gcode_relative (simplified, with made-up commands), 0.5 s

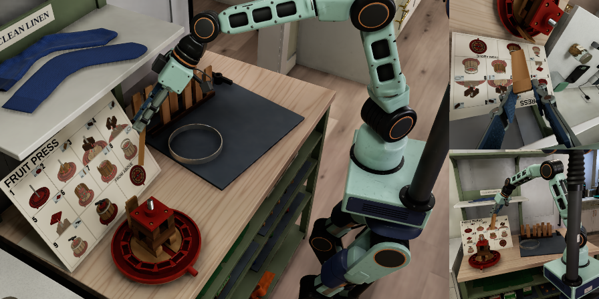R 614 256 339, 50 36 -78, -36 91 20, 31. Base. Camera 155 1094 1108, 21 -70 -68, -96 -28 0

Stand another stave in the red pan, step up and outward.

G91 G1 X13.7 Y106.8 Z-45.6 A-4.5 B1.0 C6.8 S0.3
